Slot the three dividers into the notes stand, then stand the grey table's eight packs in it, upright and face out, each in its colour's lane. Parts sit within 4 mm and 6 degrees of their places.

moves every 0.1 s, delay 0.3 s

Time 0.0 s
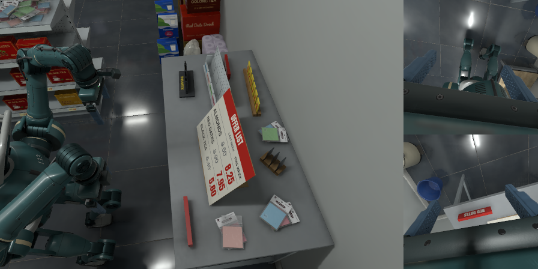C555 R423675316500600500493500600110e375635260 L412655385500600499506499400110e352630419

hold
R500499500 L500499500
R500495500e500495500 L500495500e500495500
R500489500e500489500 L500489500e500489500
R500484500e500483500 L500484500e500483500
R500480500e500480500 L500480500e500480500
R500476500e500478501 L500476500e501478499
R500473500e500478501 L500473500e501478498
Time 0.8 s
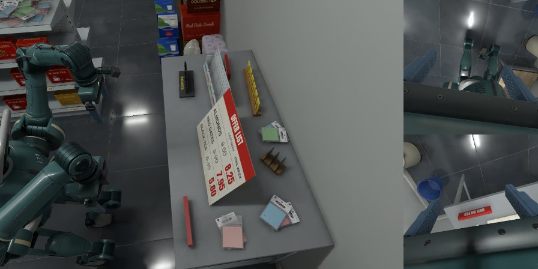C555 R423673316500600500493500600110e375633260 L412654385500600499506499400110e352628419

R500475500e500478501 L500476500e501478499
R500477500e500478500 L500477500e501478499
R500478500e500478500 L500478500e500478500
R500478500e500478500 L500478500e500478500
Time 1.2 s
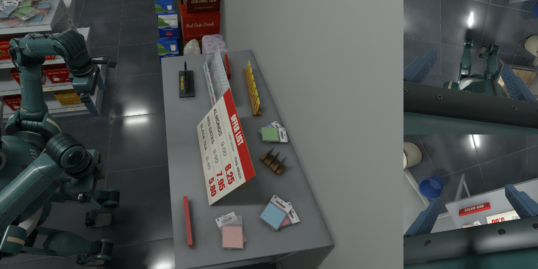C555 R423663316501600500494500600110e375624260 L412643385500600499506499400110e352619418

R500480500e500478500 L500479500e500478501
R500479500e500478500 L500479500e500478500
R500478500e500479500 L500478500e500478500
R500478500e500479500 L500479500e500478500
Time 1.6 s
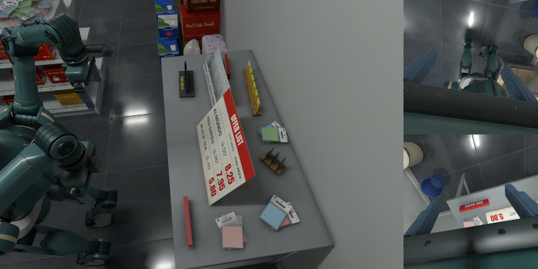C555 R423653316500600500493500600110e375615260 L412634385500600499506499400110e352610418

R500479500e500479500 L500478500e500478500
R500478500e500479500 L500478500e500479500
R500479500e500479500 L500479500e500479500
R500480500e500479500 L500480500e500479500
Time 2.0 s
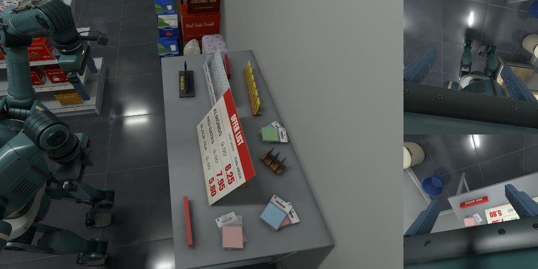C555 R423644316500600500493500600110e375605260 L412625385500600499506499400110e352600418

R500480500e500479500 L500480500e500479501
R500479500e500479500 L500479500e500479500
R500480500e500479500 L500480500e500479500
R500480500e500479500 L500480500e500479500
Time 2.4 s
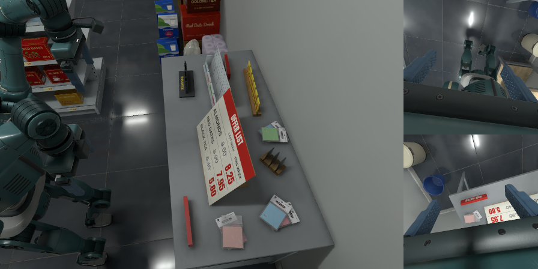C555 R423635316500600500494500600110e375597260 L412616385500600499506499400110e352592418

R500479500e500479500 L500479500e500479500
R500479500e500479500 L500479500e500479500
R500482500e500479499 L500482500e499479501
R500487500e500481498 L500487500e498481503
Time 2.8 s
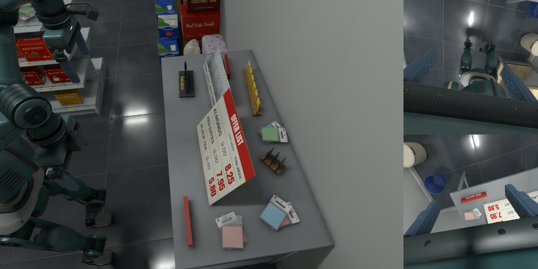C555 R423626316500600500494500600110e375588260 L412607385500600499506499400110e352583418

R500492500e500488498 L500492500e499488503
hold
hold
hold
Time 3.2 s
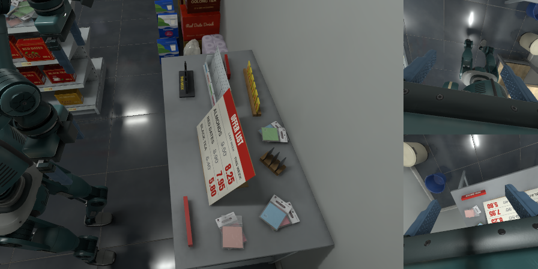C555 R423619316501600500493500600110e375579260 L412600385500600499506499400110e352574419

hold
L502500500500502499500
L506502499501504497500
L510503499502506495500
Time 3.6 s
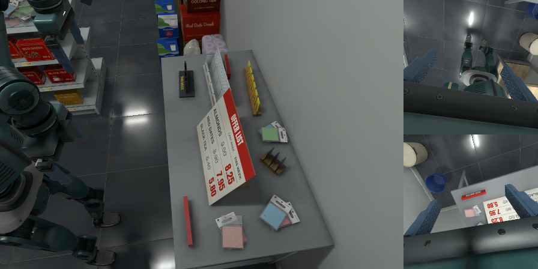C555 R423618316500600500494500600110e375578260 L412599385500600499506499400110e352573419

L513504499503508493500e499499498
L516505498504510491500e498498497
L519505497505512490500e499499497
L523504497506515488500e500499498
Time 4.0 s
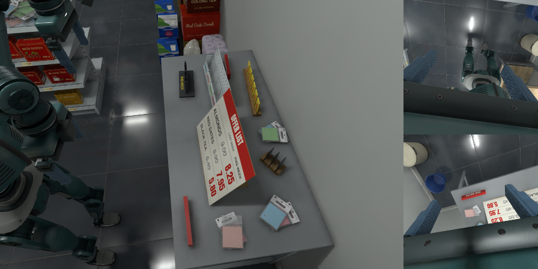C555 R423618317500600500493500600110e375578260 L415600385506600501500501400110e352573419

L526504496508519487500e500499498
L528502495510522485500e500499498
L530501493512524484500e500499498
L532498491514527482500e500499498
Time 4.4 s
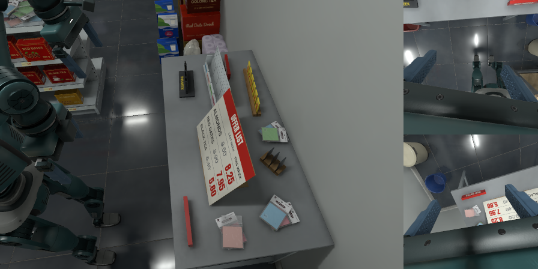C555 R423618317500600500493500600110e375578260 L423602384522597506481511402110e352573418

L533496488517530482500e500499497
L533493484520533481500e500499497
L533490478523535480500e500499497
L530488472527538479500e500499497
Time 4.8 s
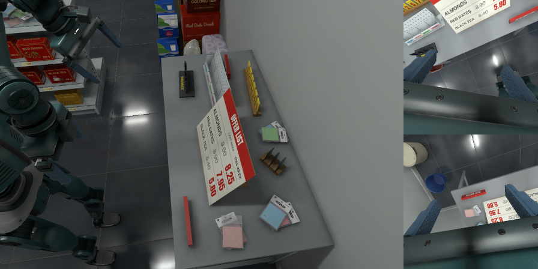C555 R423618317500600500493500600110e375578260 L436602380547588511453536419110e352573417

L526487466530540478500e500499497
L521485459533542477500e499499497
L516479460530540475500e499501503
L512468470522535473500e497504514
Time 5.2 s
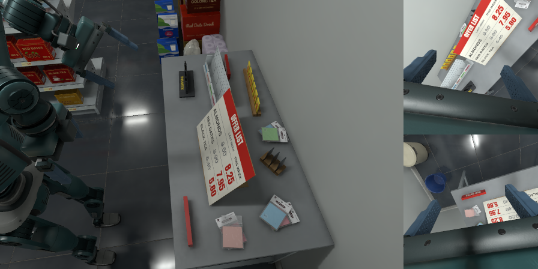C555 R423618317500600500493500600110e375578260 L448598372572569509438568461110e352572415

L507459481516532472500e495506523
L500456485514531470500e494508527
L491457484515531469500e494510527
L481461483517530467500e494511527
